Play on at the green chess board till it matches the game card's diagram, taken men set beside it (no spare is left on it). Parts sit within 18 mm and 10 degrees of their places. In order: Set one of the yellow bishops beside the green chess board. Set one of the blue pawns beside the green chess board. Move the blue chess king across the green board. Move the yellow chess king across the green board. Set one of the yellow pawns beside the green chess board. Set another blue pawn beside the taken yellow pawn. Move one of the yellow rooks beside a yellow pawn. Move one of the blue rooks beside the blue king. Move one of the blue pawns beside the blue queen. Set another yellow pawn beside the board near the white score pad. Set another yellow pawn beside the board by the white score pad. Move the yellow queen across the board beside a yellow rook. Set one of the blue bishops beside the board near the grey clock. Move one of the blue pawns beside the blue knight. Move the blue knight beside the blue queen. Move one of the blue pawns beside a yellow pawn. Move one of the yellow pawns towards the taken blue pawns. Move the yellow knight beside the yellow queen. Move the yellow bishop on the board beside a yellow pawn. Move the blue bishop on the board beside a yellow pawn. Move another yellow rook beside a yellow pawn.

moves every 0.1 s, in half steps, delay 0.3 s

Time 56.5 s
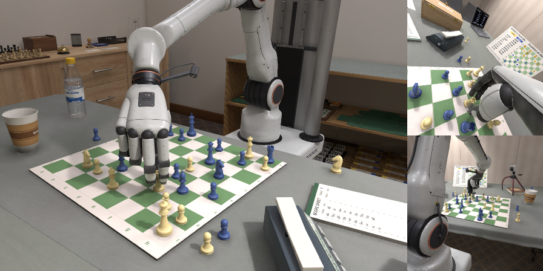C522 R475590414500600500509500400019t522547677i534586679m509588678r486557594l470555584e533492518

Rt500498500i500501500m500495500
Rt500502499i499497499m500500499
Rt501508498i499495499m500500499r500500499l501501499
Rr500500496l501501497
Rm500499500l501501496
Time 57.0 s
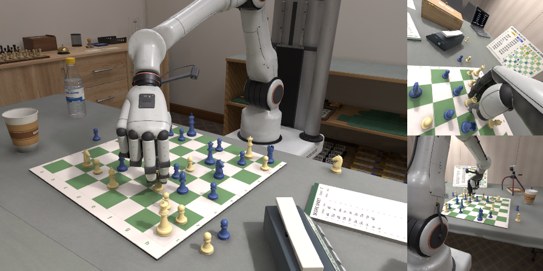C522 R475591414500600500509500400012t521549677i534582678m509581678r486557594l470555584e533492518

Ri499496499m500498499r500500496
R501498501r500500496l500500497
Ri499495499r500500496l500500497
R501500501
Rr499501497l500501498
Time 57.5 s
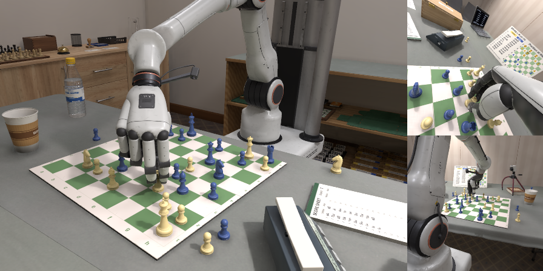C522 R475591414500600500509500400009t521551676i534581678m509582678r486557590l470556580e533492518

hold
hold
R501482501r500502498l501501499
R499464499500498500500
R492446488500496500500
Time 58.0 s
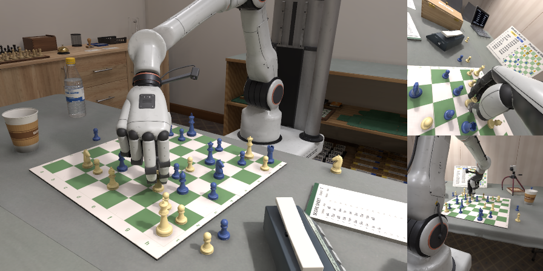C522 R475591414500600500509500400009t521551676i534580679m509581677r486558585l469557577e533492518

R481440476500494500500t501506499
R467452457500488500500
R455472441500484500500
R454492439500484497500t501507498i499495498l500500499
R456504445499486499500t501508498r500501498
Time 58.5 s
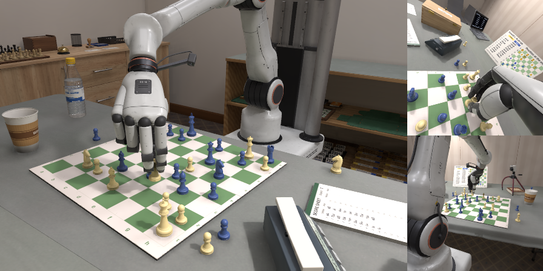C522 R474581411500600500512500401009t521551676i534580679m509581677r486559583l470558576e532493517

R467514460499490501500m500498500r500501497l500501498
R480516475499494501500t502508498m500497499l500501498
R492510488r499501498
R499504499497500500500
Rt502506498m500498499
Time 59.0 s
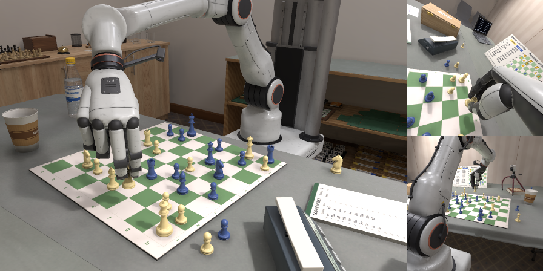C522 R462579396500600501526501403008t521551677i534580678m509582678r486560582l469559574e518504502

Rt502505499r500500501l501499501
R500500503
R500514503m500499500r500499502l501499502
R500530503t501506498i499496499
R500540503
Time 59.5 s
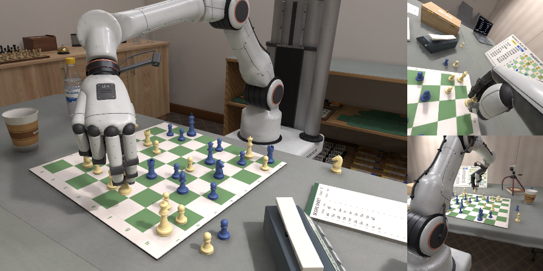C522 R461580394500600500527500404008t521551677i534580678m509581677r485561580l469559573e517506501

R500538503
R501528501
R501514501t501504499i499496498
Rt500501500i500499500m500499500
Rt500499500i500501500m500501500
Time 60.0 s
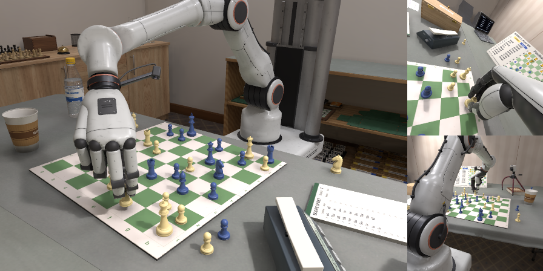C522 R461589395500600500527500404009t521551676i534580679m509582678r486560582l469558575e516507500

Rt500499500i500502500m500502500
Rt500498500i500502500m500503500
Rt500498500i500503500m500503500
R500496503t500495500i500507500m500505500r500499502l500499502
Rt500493500i499509500m500507500r500497504
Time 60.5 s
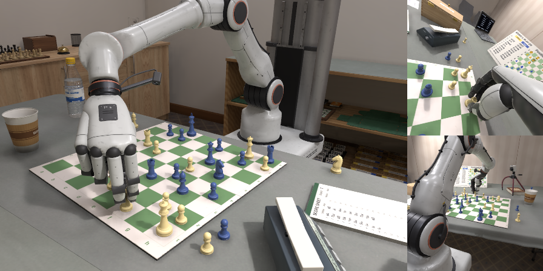C522 R461591395500600500527500404011t521550677i535581679m509583678r486560582l469558575e516507500

Rr501496505l500499502
Rm500503500r500497505l500500502
R501486501r500500503l501500502
R501464501i500499499r500500503l501500502
R506454522r500500503l500500502
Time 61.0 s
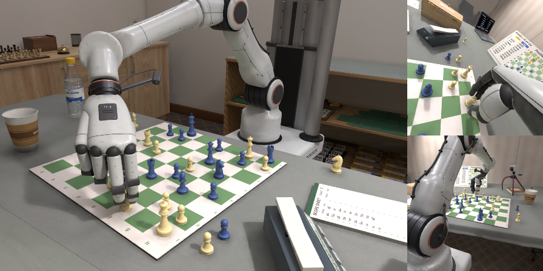C522 R461590395500600500527500404027t521543677i534591679m509591678r486557586l469557577e516507500

R514462557r500500503l500500502
R519476585l500500502
R522490593r500501502l500500502
R523498595r500501502l500500502
R521498589
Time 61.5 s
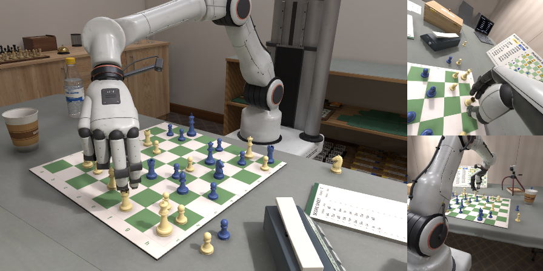C522 R462583400500600500527500404028t521542677i534591678m509591678r486556592l469557580e519502505

R517498573l501499501
R512500556l501499501
R508502536l501499501
Rl501499501
hold
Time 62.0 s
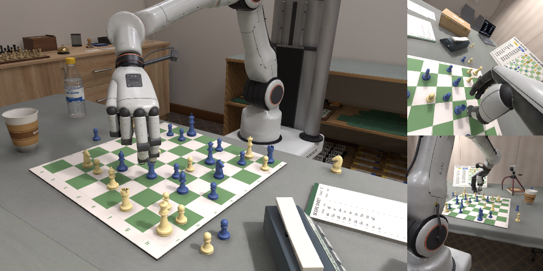C522 R468582424499600498526499404028t521542677i534591678m509591678r486557594l469557583e530492521

Rl500500501
R501498501
R501506501
R501518501
R501528501
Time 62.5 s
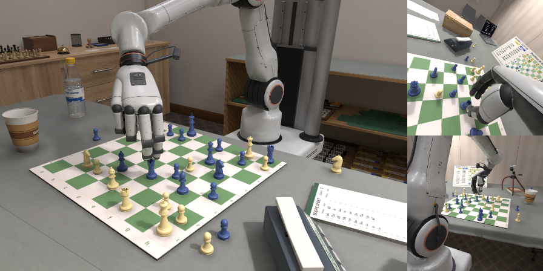C522 R469582428500600500527500404028t521542677i534591678m509591678r486557594l470555584e532491523

R501532501t501501500i500501500m500499500
R501528501t501505500i500496500m500495500
R501518501
R501510501t500505500m500495500
Rt500505500i500496500m500495500
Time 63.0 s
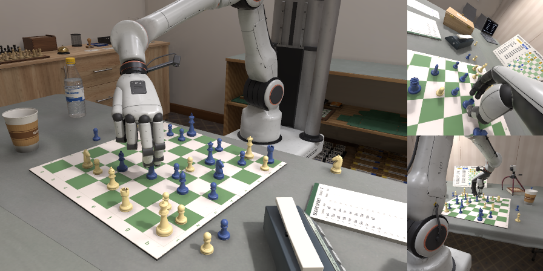C522 R469588428500600500527500404028t521542677i534591678m509591678r486557594l470556585e530492522

Ri500496500m500495500
Rt500504500i500496500m500494500
Rt500505500i500496500m500494500
Rt500500499i500496500m500500499
Rt500500499i500495500
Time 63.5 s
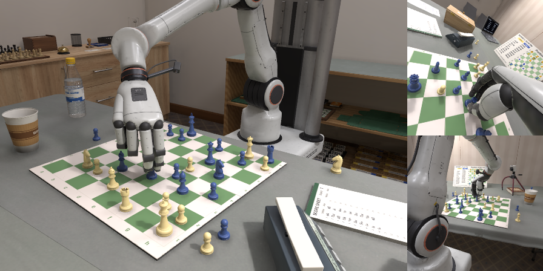C522 R469591428500600500527500404013t522549677i534584678m509583678r486557594l470556585e530492521

Rt500505499i500500499m500496499r500500499
Rt500509498i499500499m500494499r500501496l501500497
R501486504t500508498m500495499r500500496
R503468506t500507498i499498500r500500496l501501496
R512452522m499495498r500500496l500501496
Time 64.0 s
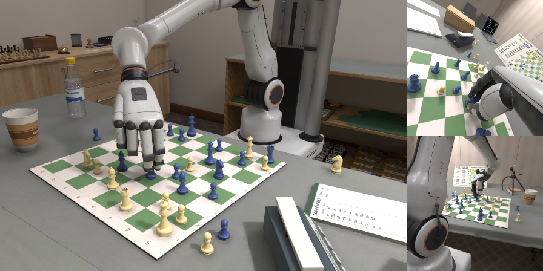C522 R469591428500600500527500404011t522549677i534580678m509581678r486557594l470556585e530492521

R524444545i500497499r500500496
R537450569r500501496l500501497
R543468585t500508498m500495498r500501496l500501497
R548482596t500509498m500494497l500501497
R551490599r499501497l500501497
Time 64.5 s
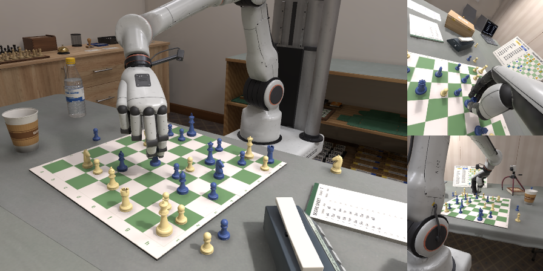C522 R472582433500600500527500404009t522551677i533582678m509580679r486557587l470557579e536490526

R551496596r499501497l500501497
R551500596i499497499l500501497
R551502599r500502498
R550502598
R549504593
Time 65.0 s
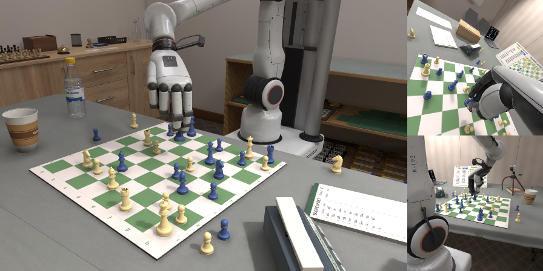C522 R485577458499600498526499404008t522551677i534581678m509580678r486558582l469559574e556486543

R545506586r499502499
R532506563
R514504528
hold
hold
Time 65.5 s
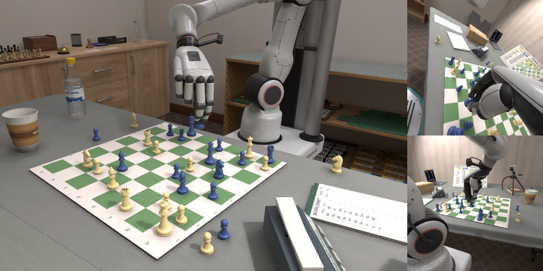C522 R499577483499600498526498404008t522551677i533581678m509580678r486560580l469559572e579490551

hold
hold
hold
hold
R499502499
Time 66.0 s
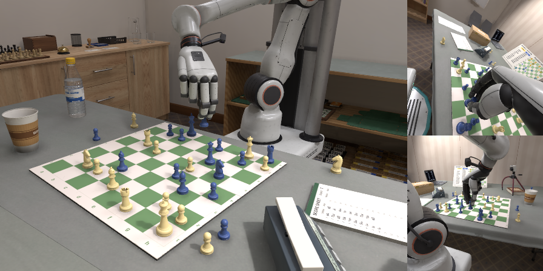C522 R501578487500600500527500404008t522551677i533581678m509580678r485561580l469559572e581491551

hold
hold
R500500503500498500500
R501502504500494500500
R501506504499490499500
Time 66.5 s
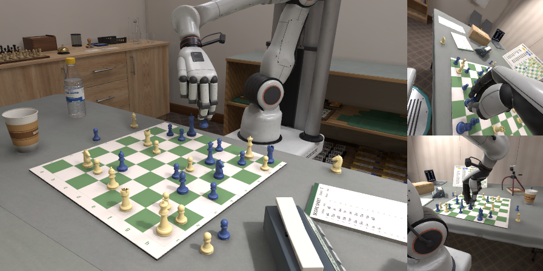C522 R501578487500600500527500404008t522551677i533581678m509580678r485561580l469559572e581490551

R501508507499484499500
R502512509500480500500
R502526509500480500500
R502538509500480500500
R503542506501488499500
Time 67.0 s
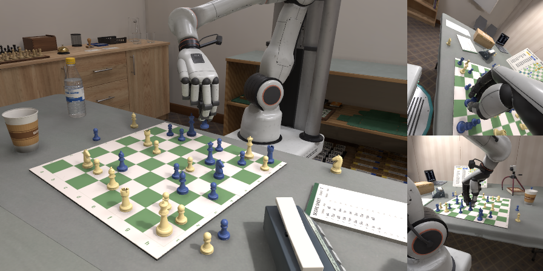C522 R501580488500600499536500407008t522551677i533581678m509580678r485561580l469559572e579490550

R501538501
R500526500
R499514501t499506499i500498500m500495498
Rt500502499i500499500m500498499
Rt500499500i500501500m500501500
